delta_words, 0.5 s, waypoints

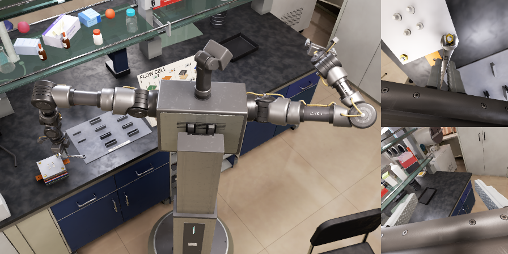R 633 1066 1433, 25 29 92, 94 18 -31, 110. L -597 1617 1193, 7 100 1, 9 -2 100, 13. Base. Camera 1710, 3 76 65, 100 -3 0

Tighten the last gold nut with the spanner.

R right 1 near 1 L left 4 up 25 near 61 cw 1 close 12 B500500500
